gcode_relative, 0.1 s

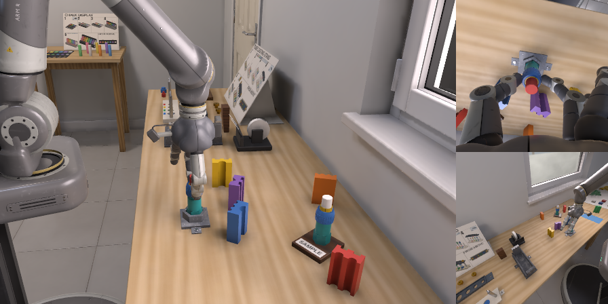R 398 -142 100, 0 0 -100, 16 99 0, 35, tips 0 -31 175, 30 122 159, 0 27 178, -30 121 160. Base. Camera 125 -912 557, 39 82 -41, 91 -42 2

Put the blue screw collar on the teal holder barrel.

G91 G1 X0.0 Y0.0 Z0.0 A0.0 B0.0 C0.0 S20.0
